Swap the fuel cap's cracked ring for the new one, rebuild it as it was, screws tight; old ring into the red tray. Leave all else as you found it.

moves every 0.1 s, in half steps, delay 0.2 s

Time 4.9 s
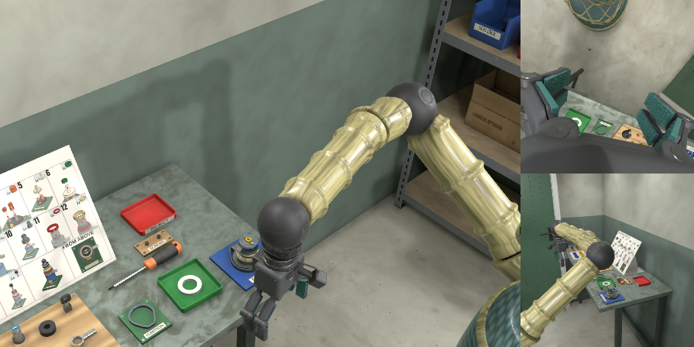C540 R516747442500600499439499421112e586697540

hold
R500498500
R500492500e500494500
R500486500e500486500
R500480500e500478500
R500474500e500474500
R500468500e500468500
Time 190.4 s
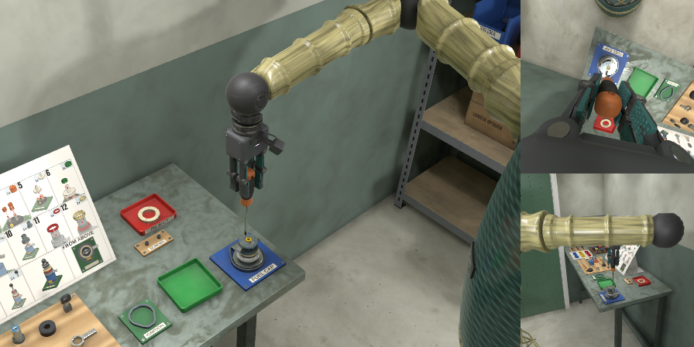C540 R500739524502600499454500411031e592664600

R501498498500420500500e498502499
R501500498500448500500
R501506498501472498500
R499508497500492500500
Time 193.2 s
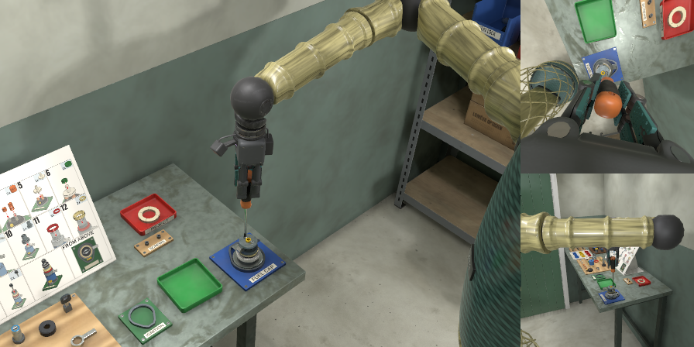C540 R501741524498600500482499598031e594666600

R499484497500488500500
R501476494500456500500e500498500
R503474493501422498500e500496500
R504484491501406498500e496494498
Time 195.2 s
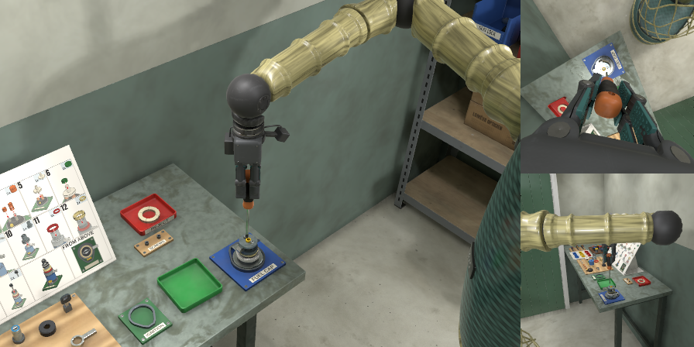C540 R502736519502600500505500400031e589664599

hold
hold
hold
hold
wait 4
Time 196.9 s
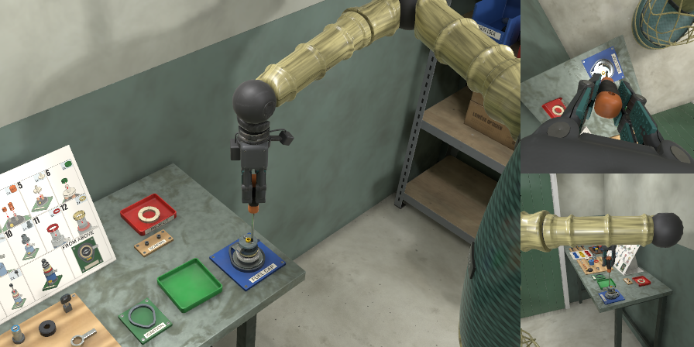C540 R505740519502600500489500401031e592664599

R500502500500596500500
R500500500502600501500
R503500499502600501500e506504502
R503500499502602501500
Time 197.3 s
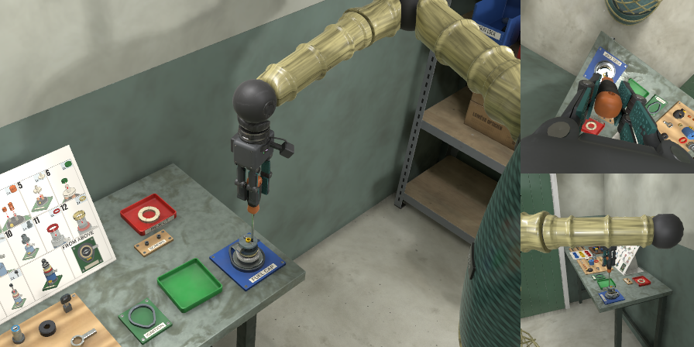C540 R504740520501600498426500433031e593665600

R502500501500600500500
R500500500500600500500
R501500498502600501500
R501500498502600501500
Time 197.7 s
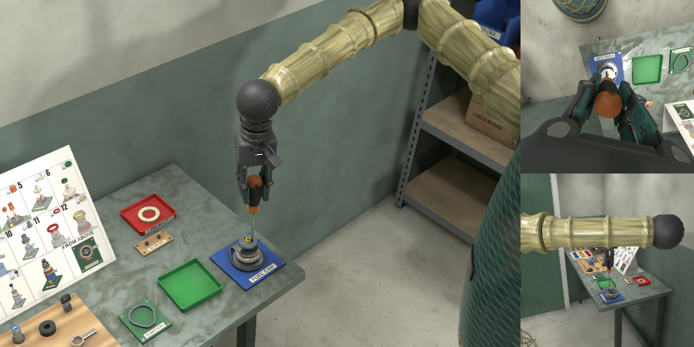C540 R505740520500600498400500493031e594665600

R501500498500600500500
R501500498500600500500
R501500498502600501500
R501500498502600501500
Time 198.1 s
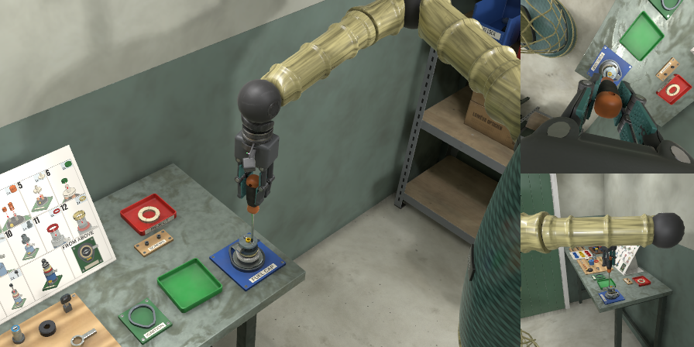C540 R505740520498600499429499570031e594664600

R501500498500600500500
R501500498500600500500
R501500498500600500500
R501502498500600500500
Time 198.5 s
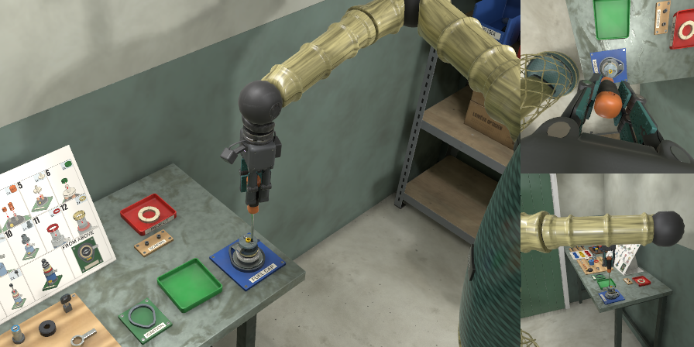C540 R505740519498600500488499599031e593663600

R499502497500600500500
R499502497500600500500
R499502497500600500500
R501502498500600500500
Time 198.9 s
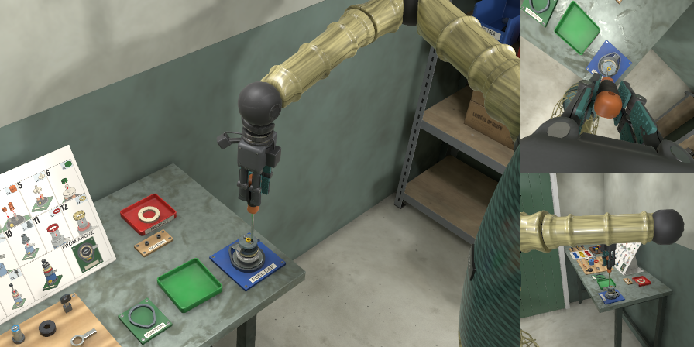C540 R505740519499600502559499581031e592662600

R501502498500600500500
R498502499500600500500
R498502499500596500500
R499502497500564500500
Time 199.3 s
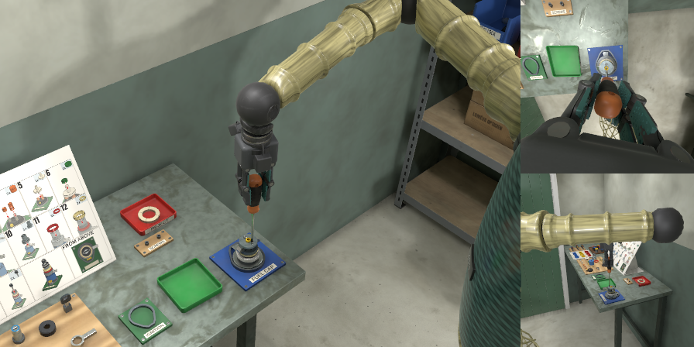C540 R505740519501600502600499508031e591661599

R501502498500526500500
Re507570505
R501502498500500500500
hold
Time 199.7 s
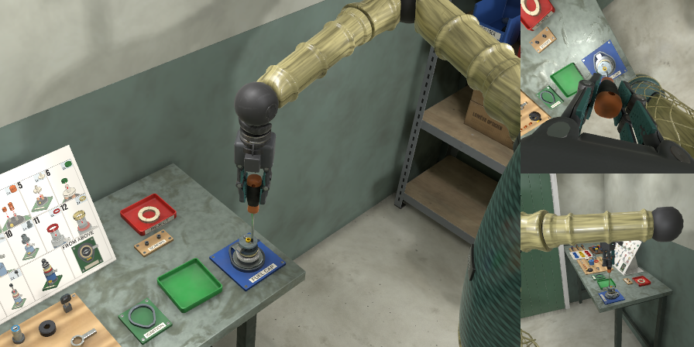C540 R505740519501600502599499488031e591660599

hold
R498496499501486498500
R500488500500468500500
R501488498500440500500
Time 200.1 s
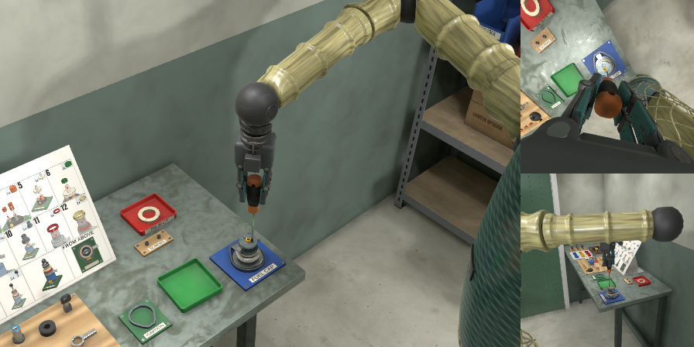C540 R505740519501600502600499491031e591660599

R502494496500416500500
R501498498501402498500e500502500
R500498500501400498500
R500500500498400499500
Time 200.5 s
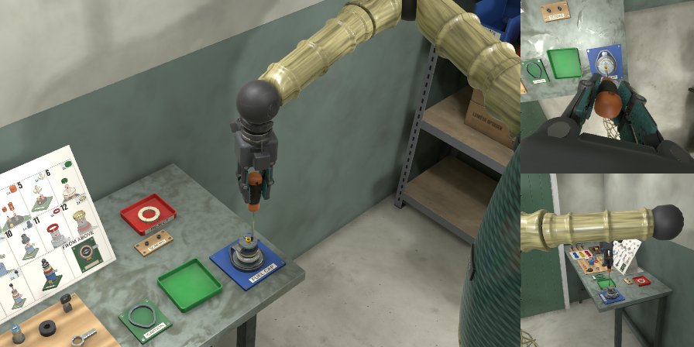C540 R505738519500600503588499547031e591659599

R500498500498402499500
R502498501500400500500e509504504
R501498498500400500500
R501500498498400499500
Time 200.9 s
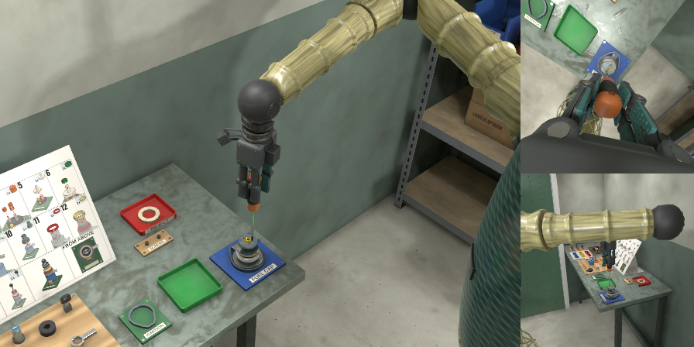C540 R505738519498600502531499595031e592659600

R500498500498400499500
R500498500500400500500e506504502
R500498500500400500500
R500500500501400498500
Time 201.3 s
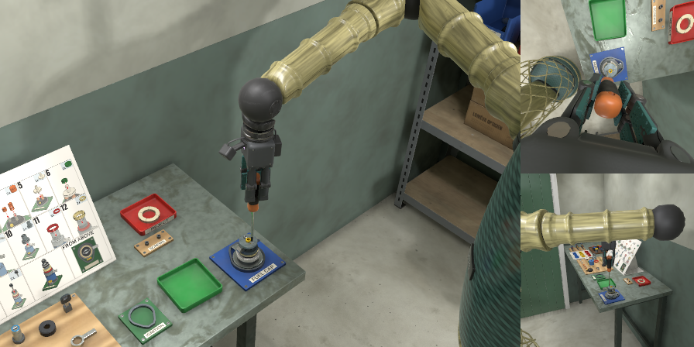C540 R505738520498600500458499591031e594659600

R498500499501400498500
R499498497500400500500e500502500
R501498498498398499500
R500500500499398497500
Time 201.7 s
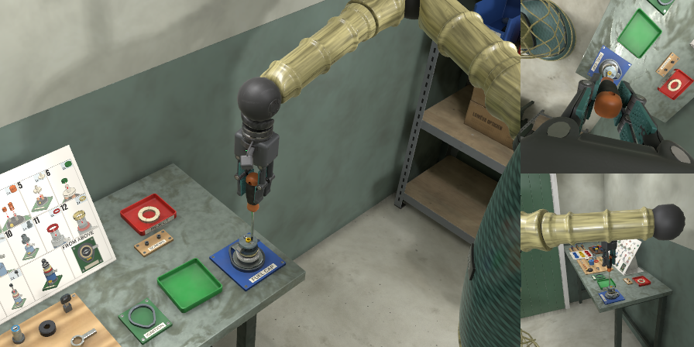C540 R505738520499600499407499537031e593658600

R498498499500400500500e496500498
R499498497500400500500
R501500498500400500500
R501498498500400500500e496502498
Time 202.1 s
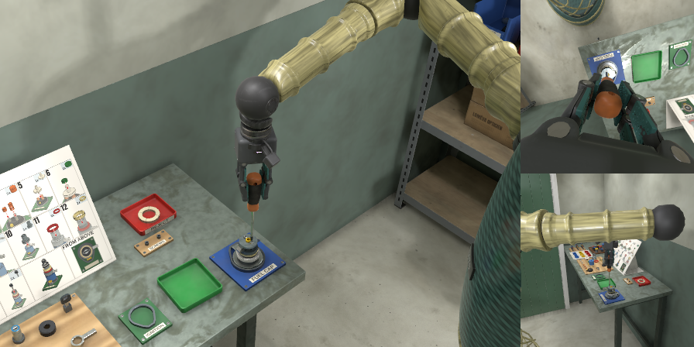C540 R505739520500600498407500462031e593658600

R501498498501400498500
R499500497501400498500
R499498497498400499500
R500500496498416499500e494504498
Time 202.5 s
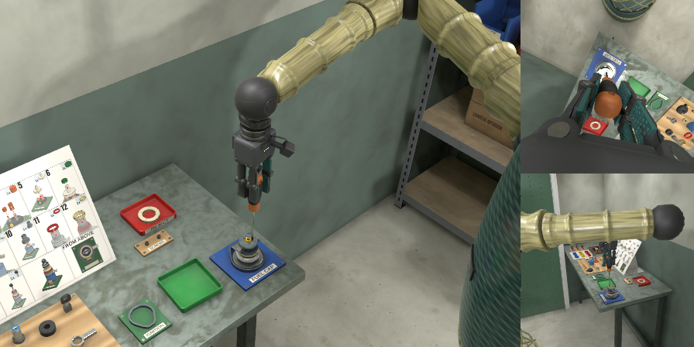C540 R504739520502600499468500405031e592658599

R501500498500440500500
R501506498500466500500
R500508500
R500506500500520500500
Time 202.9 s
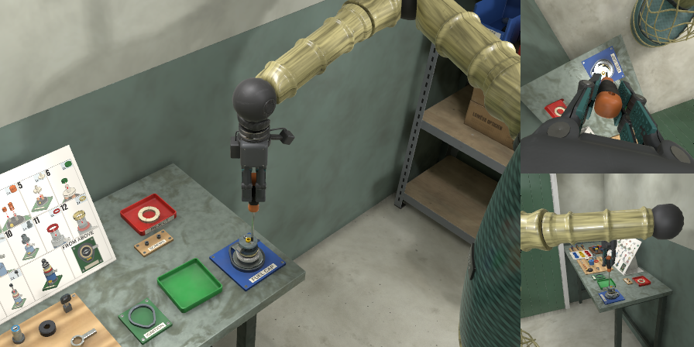C540 R505739519502600499506499400031e591658599

R501502498502554501500
R501500498502578501500e502504501
R500500500500592500500
R500500500500600500500
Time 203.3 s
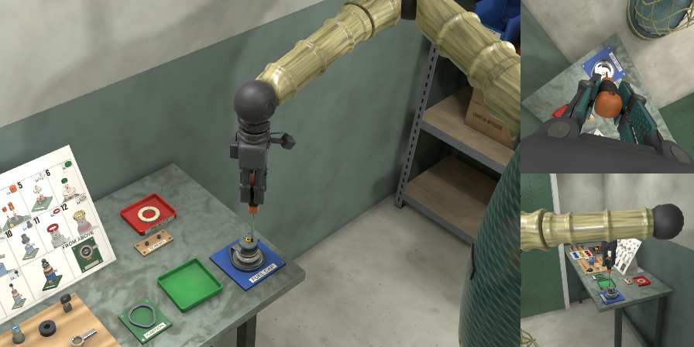C540 R505740519502600499472500404031e591659599

R500500500500600500500e506504502
R501500498502600501500
R501500498502600501500
R501500498502600501500e504504502
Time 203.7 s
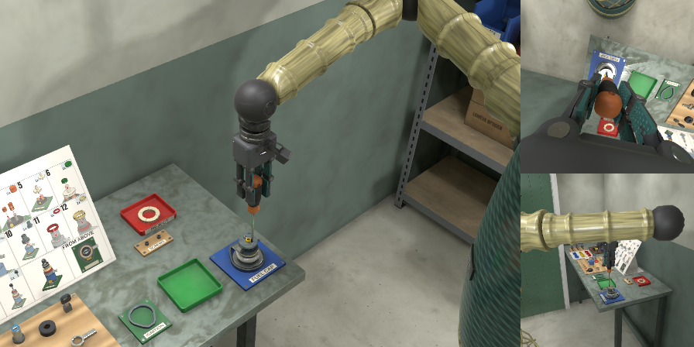C540 R505740520501600498414500450031e592659600

R502500501500600500500
R502500501499600502500
R503500499502600501500
R501500498502600501500e498504499
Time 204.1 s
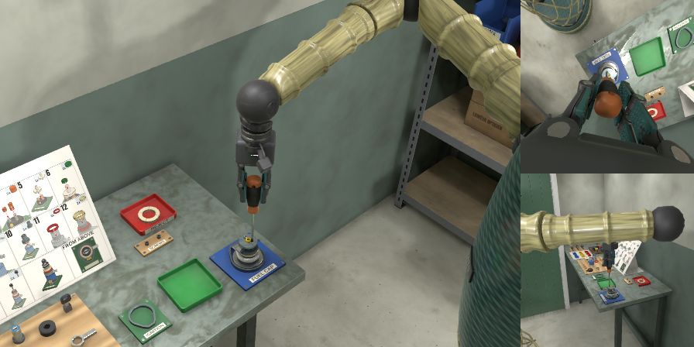C540 R505740520499600498403500523031e593659600

R501500498502602501500
R500500500500600500500
R500500500500600500500e496504498
R501500498502600501500
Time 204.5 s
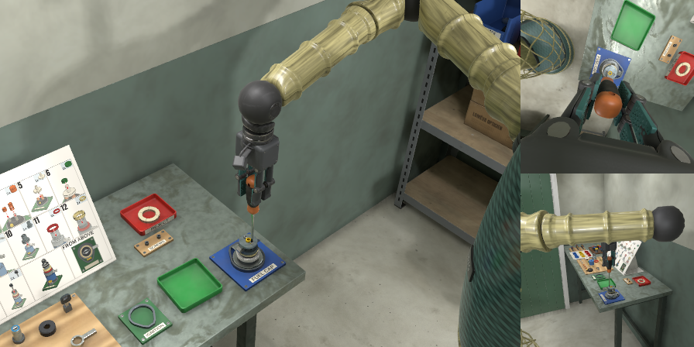C540 R505740520498600499445499583031e593659600

R501500498502600501500
R499502497502600501500e496504500
R499502497502600501500
R501502498500600500500
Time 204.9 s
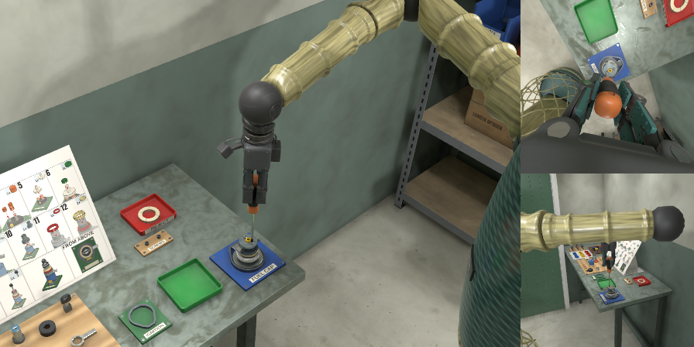C540 R505740519498600501517499598031e593660600

R500502500500600500500
R501502498500600500500e496504498
R499502497502600501500
R499502497502600501500e493506497
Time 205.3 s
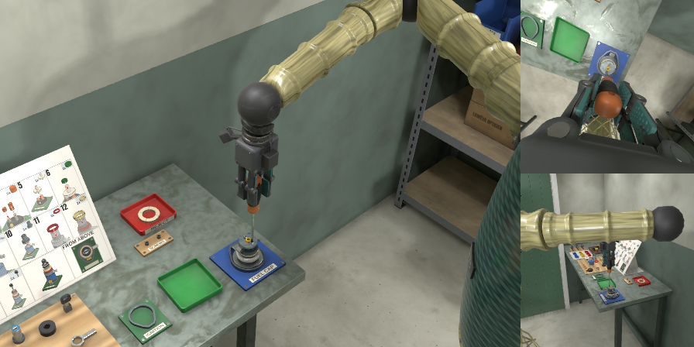C540 R505740519499600502581499559031e592660599

R498502499500600500500
R500502500500580500500
R501502498500540500500
R501502498502512501500
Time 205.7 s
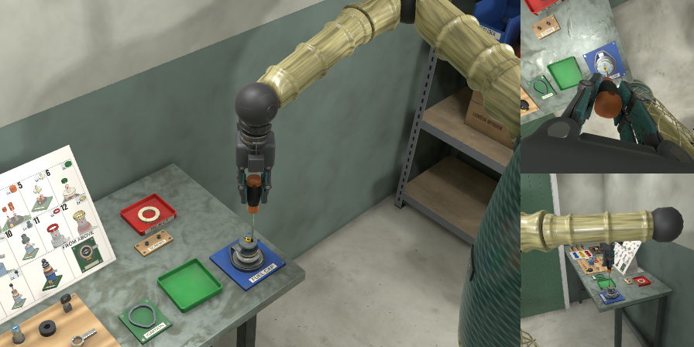C540 R505740519501600502600499493031e591660599

hold
hold
R501494498500482500500
R501488498500462500500e504500502
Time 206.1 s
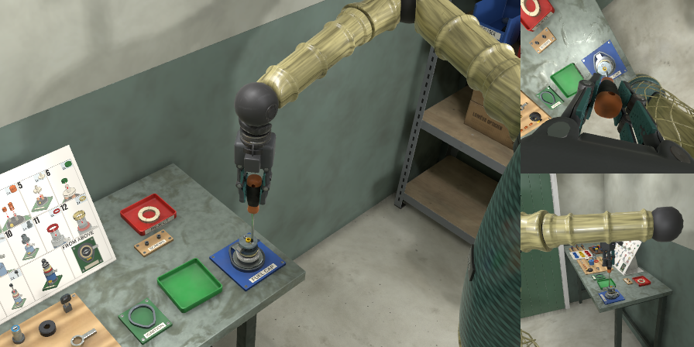C540 R505740519501600502599499488031e591660599

R501490498501434498500e500502500
R501496498501412498500e500500500
R499498497500402500500
R500498500498400499500
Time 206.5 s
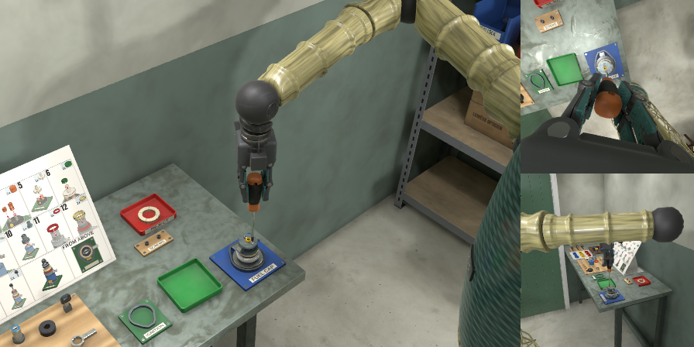C540 R505739519501600503594499533031e591660599

R502498501498400499500
R500498500500400500500e506500502
R501498498500398500500
R501500498500400500500e507504503
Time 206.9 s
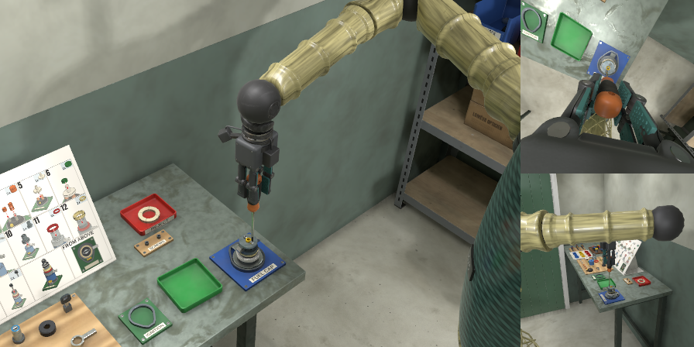C540 R505739519499600502546499589031e592659599

R500498500498400499500
R500498500499400497500
R500498500500400500500
R500500500500398500500e504504502
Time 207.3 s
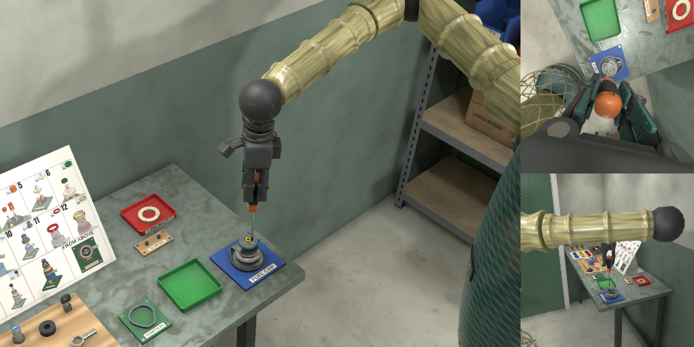C540 R505739520498600500472500596031e593659600

R500498500500398500500
R500500500500400500500
R499500497501400498500e496500498
R499498497501400498500
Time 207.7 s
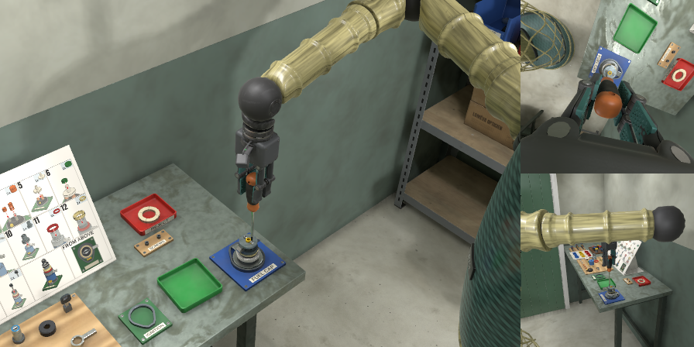C540 R505739520498600499413499550031e594659600

R499498497499400497500
R500498500498400499500
R500500500500398500500e496504498
R501498498500398500500
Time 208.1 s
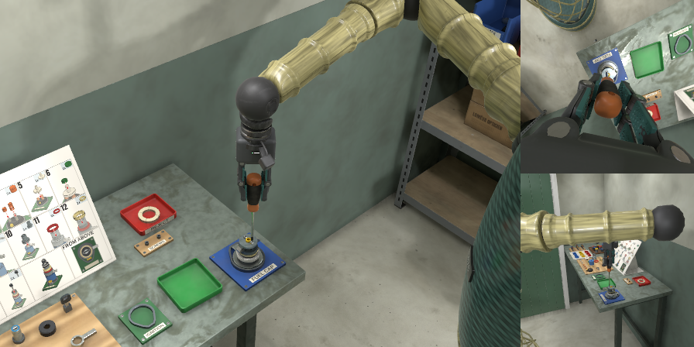C540 R505739520500600498403500477031e593658600

R499498497498400499500
R499498497498400499500
R500498496501400498500e494502499
R501500498500402500500
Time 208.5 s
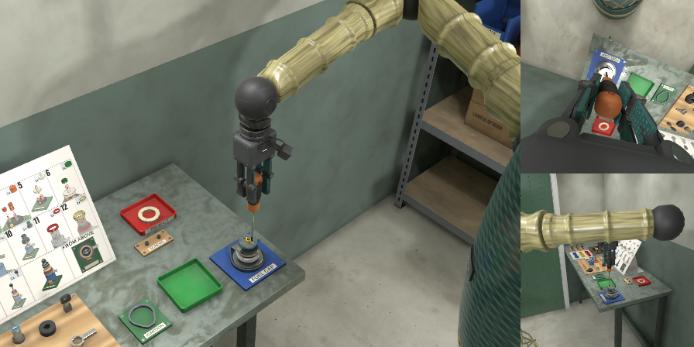C540 R504739520502600498446499416031e592658599

R501502498500420500500
R501502498500446500500
R499504497500470500500
R499508497500492500500
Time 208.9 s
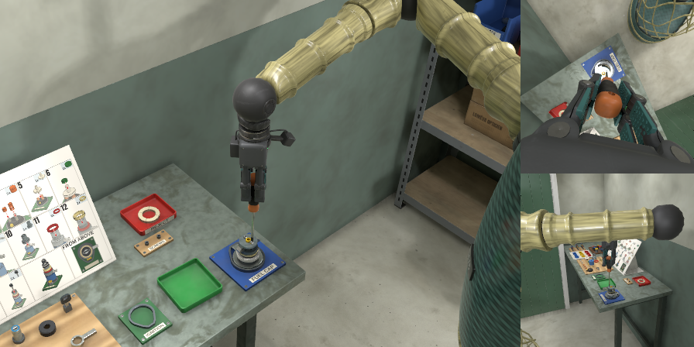C540 R505739520502600499502499400031e591658599

R501506498500526500500
R500502500500560500500e504508502
R500500500500582500500
R500500500502594501500
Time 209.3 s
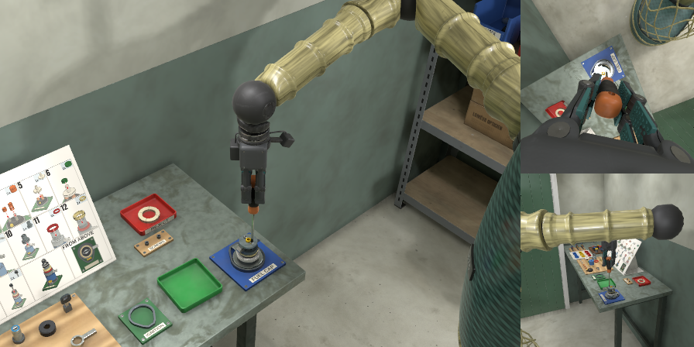C540 R504740520502600499484500401031e591659599

R501500498502598501500
R501500498502600501500e508506506
R502500501502600501500
R502500501499602502500
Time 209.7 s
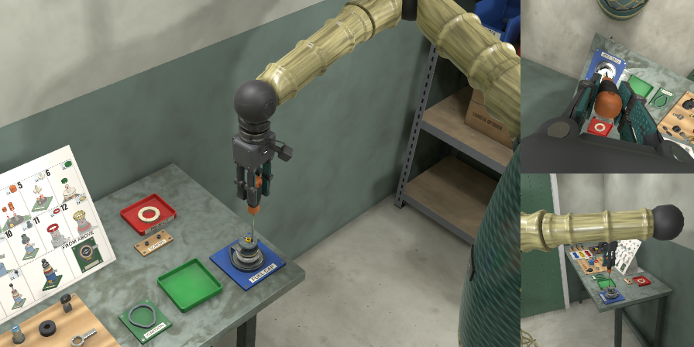C540 R505740519501600499423500437031e592659599

R502500501499600502500
R501500498502600501500e502504501
R499500497502600501500
R501500498500600500500
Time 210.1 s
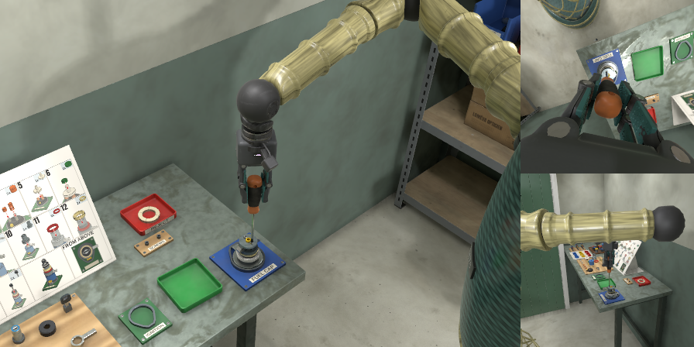C540 R505740520499600498400499508031e593660600

R500500500499600502500e506504502
R501500498501600503500
R501500498502600501500
R501500498500600500500e498504499
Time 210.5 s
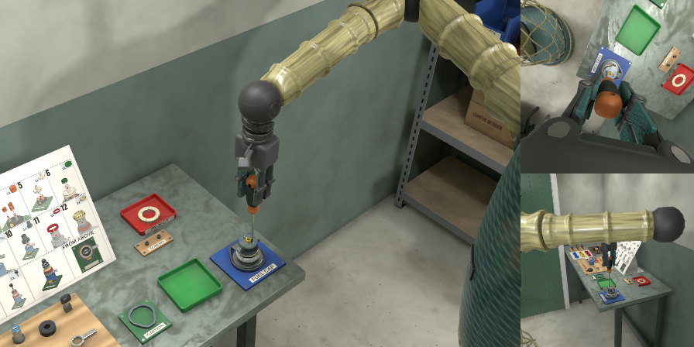C540 R505740520498600499433499574031e593660600

R501500498500600500500
R501502498500600500500
R501502498502600501500e493504497
R499502497502600501500
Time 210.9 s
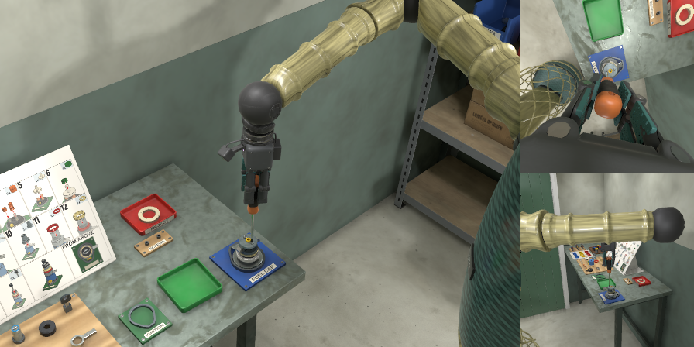C540 R505740519498600501503499600031e593660600

R499502497500600500500
R500502500500600500500e494502498
R501502498502600501500
R501502498502600501500e494506498
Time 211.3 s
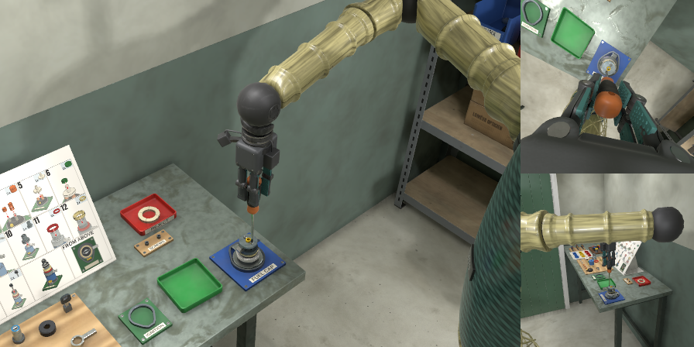C540 R505740519499600502577499564031e592661599

R498502499500600500500
R498502499500600500500
R498502499500574500500
R499502497502534501500
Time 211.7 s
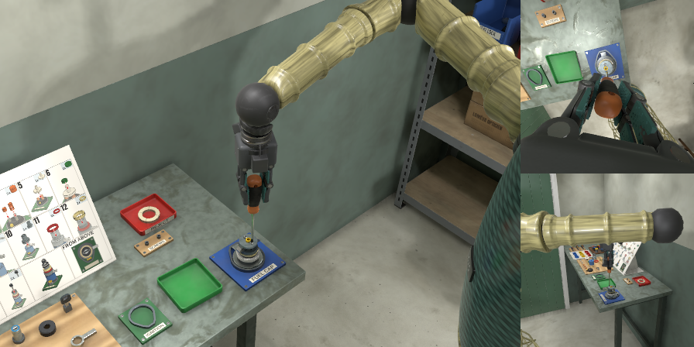C540 R505740519501600502600499503031e591661599

hold
hold
R500500500500496500500
R500494500500484500500e502506501
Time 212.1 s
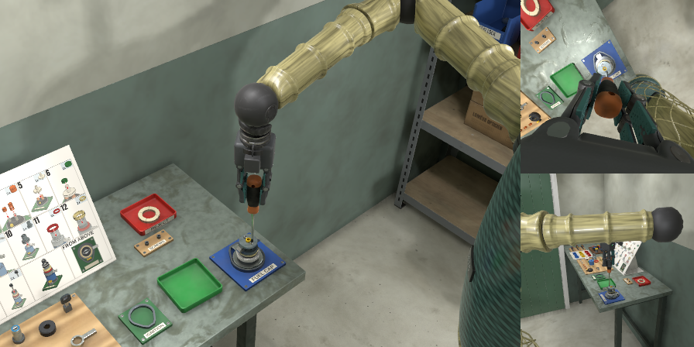C540 R505740519501600502599499488031e591661599

R501488498500464500500
R501490498500436500500
R501494498500412500500
R501498498500402500500e506500502
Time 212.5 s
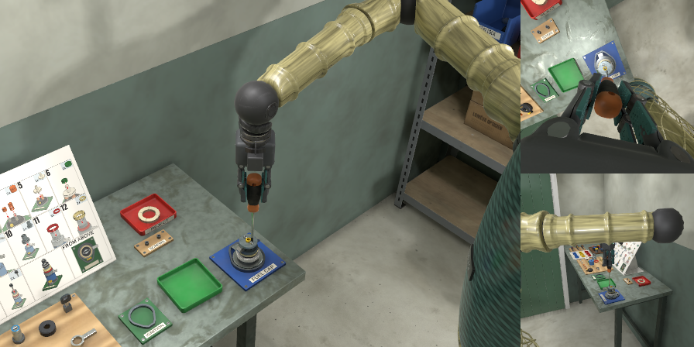C540 R505739519500600502597499524031e591661599

R500498500501400498500
R500500500501400498500
R501498498498400499500e507500503
R501498498498400499500
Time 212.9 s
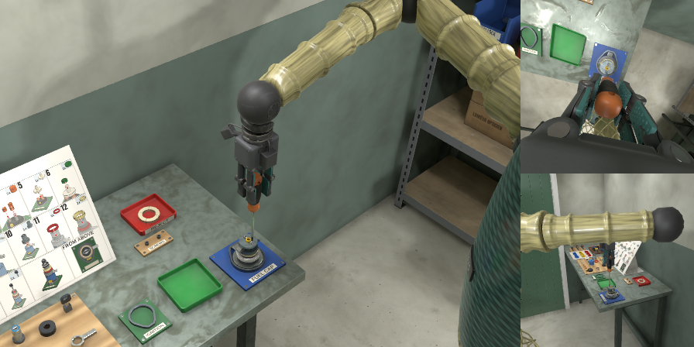C540 R505739519499600502562499579031e592660599

R502498501500400500500
R500500500500400500500e506502502
R500500500498400499500
R500500500499400497500
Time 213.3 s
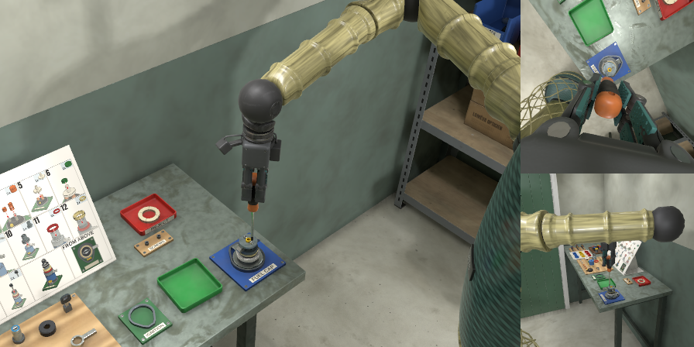C540 R505739519498600501490499600031e593660600

R500498500500400500500e504502502
R499498497500400500500
R501500498500400500500
R498498499500398500500
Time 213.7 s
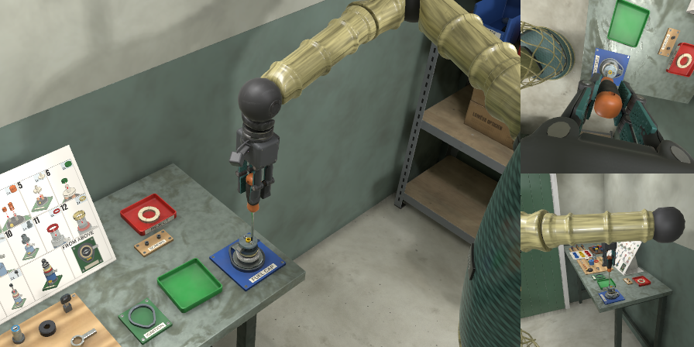C540 R505739520498600499425499566031e594660600

R500498500501400498500e498502499
R500498500501400498500
R499500497498400499500
R499498497498400499500
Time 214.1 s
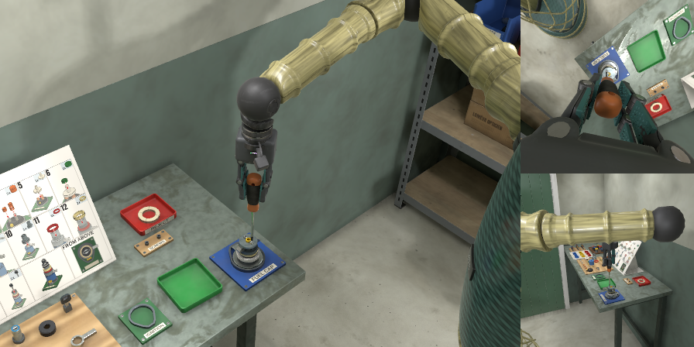C540 R505739520500600499400500496031e593660600

R501498498500400500500e496502498
R499498497500398500500
R499500497501400498500
R499500497501400498500e496500500
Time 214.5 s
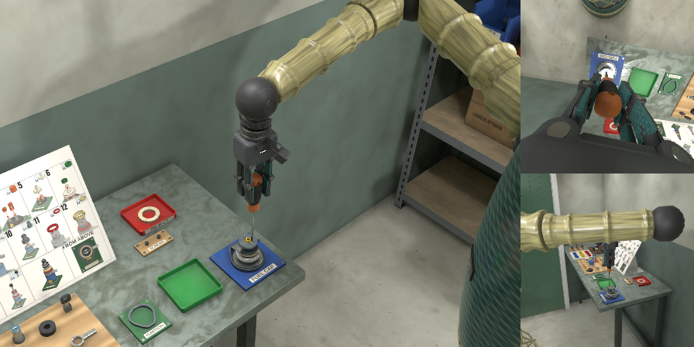C540 R505739520501600498431499428031e593659600

R499498497500402500500
R501500498500420500500
R501500498500446500500
R501504498500472500500
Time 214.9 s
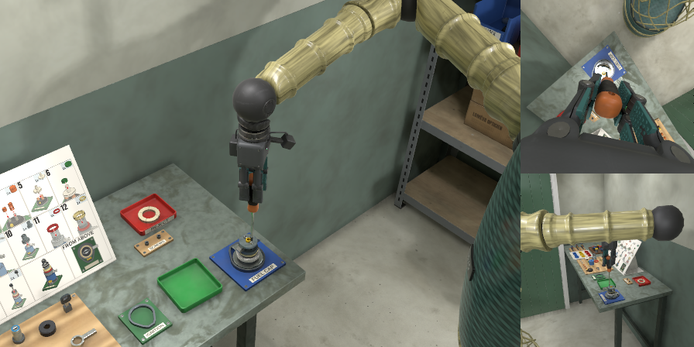C540 R504739520502600500493500400031e591659599

R501508498
R501508498500526500500
R500502500500560500500e502508501
R500500500500582500500
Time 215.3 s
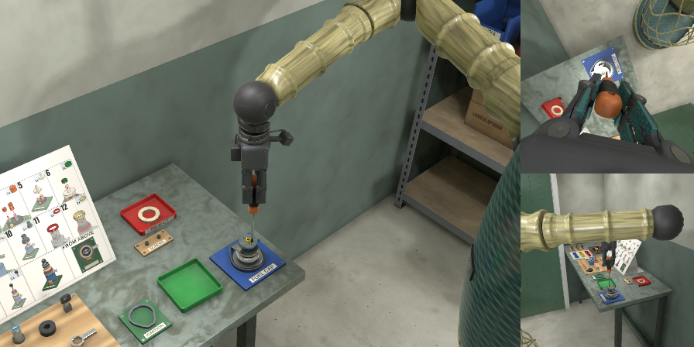C540 R505740519502600500498500400031e591659599

R500500500500594500500
R500500500502600501500e504502502
R501500498502600501500
R501500498502600501500
